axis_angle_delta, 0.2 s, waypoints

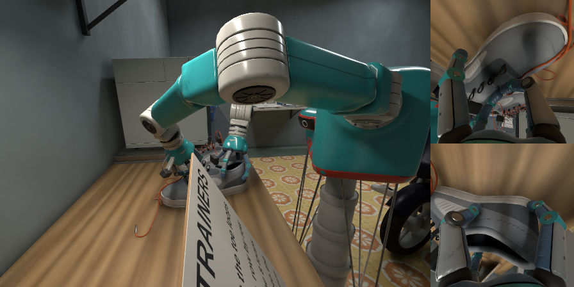R 370 194 56, 8 39 -92, -99 15 -3, 86, tips 0 -54 124, 60 0 123, 0 46 123, -58 0 124. L 472 274 87, -13 -47 -87, 66 62 -43, 0, tips 0 4 111, 76 0 121, 0 -9 111, -77 0 121. Base. Camera 207 803 364, 31 -90 -30, -95 -32 -3

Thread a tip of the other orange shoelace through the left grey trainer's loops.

right position: 0.1 0.0 0.0; rotation: 0.63 0.44 -0.64 0.8; gripper: 7.2; thumb: 0.1 3.0 -0.5; index: -5.3 0.4 -1.1; middle: 1.2 -4.4 -1.7; ring: 3.4 0.4 -0.3
left position: -1.1 0.7 -0.4; gripper: 0.0; thumb: 0.0 -1.7 -1.7; index: 0.0 0.0 0.0; middle: 0.0 2.5 -2.6; ring: 0.0 0.0 0.0
base: 0.1 0.0 0.0
